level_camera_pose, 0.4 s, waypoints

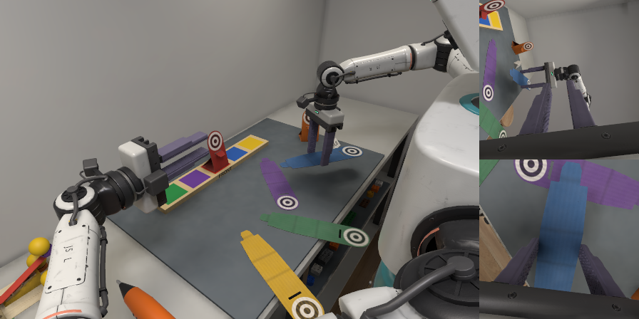R 243 508 823, 0 100 0, -32 0 95, 69. L -84 315 555, 63 -1 77, -1 -100 0, 26. Base. Camera 1412, 0 53 84, 100 1 0
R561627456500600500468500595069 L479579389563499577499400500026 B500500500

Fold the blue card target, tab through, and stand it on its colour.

R544614437500600500500500600063
